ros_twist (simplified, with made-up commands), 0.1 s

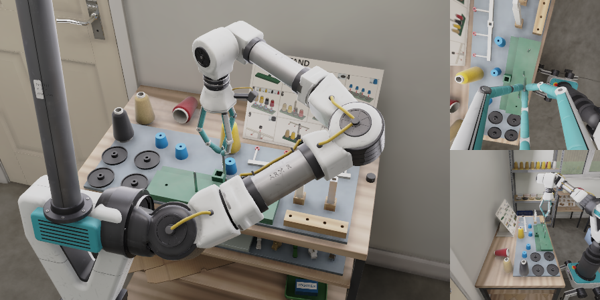R 434 -190 219, 0 -1 -100, -94 34 -1, 4, tips 0 -10 199, 7 4 199, -5 3 199. Base. Camera -488 -485 1103, 70 22 -68, 26 -96 -4

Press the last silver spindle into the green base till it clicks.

twist: {linear: {x: 0.019, y: 0.244, z: 0.027}, angular: {x: 0.00, y: 0.00, z: 0.00}}
gripper: {position: 0.000}
thumb: {thumb_x: 0.000, thumb_y: 0.000, thumb_z: 0.000}
index: {index_x: 0.000, index_y: 0.000, index_z: 0.000}
middle: {middle_x: 0.000, middle_y: 0.000, middle_z: 0.000}
cmd_vel: {linear: {x: 0.000, y: 0.000}, angular: {z: 0.00}}
